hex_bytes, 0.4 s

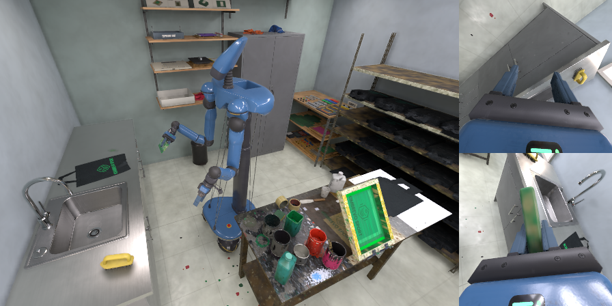R -514 922 1459, -29 43 -86, -70 -70 -11, 26. L -177 994 936, -46 85 -26, -28 -42 -86, 68. Base. Camera 1260, 1 56 83, 100 -2 0

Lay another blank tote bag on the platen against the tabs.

800800800800800800FFE80080080080080080046E5F7614A70
